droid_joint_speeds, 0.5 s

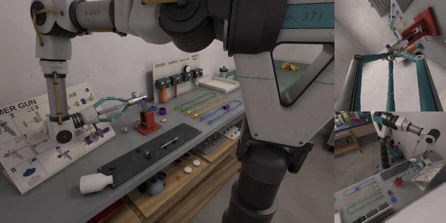R joints 27 97 -104 97 114 -101 71, -211 -567 186, -91 42 0, -38 -83 -41, 20, tips 0 -16 198, 15 7 198, -13 10 198. Torso joints 502. Base. Camera 409 -103 530, -82 -34 -46, -37 93 -2

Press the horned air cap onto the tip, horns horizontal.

[0.00, 0.00, 0.00, 0.00, 0.00, 0.00, 0.00, 0.81, 0.000, -0.008, 0.002, 0.005, 0.005, 0.001, -0.010, 0.000, 0.002, 0.000, 0.000, 0.000, 0.000]
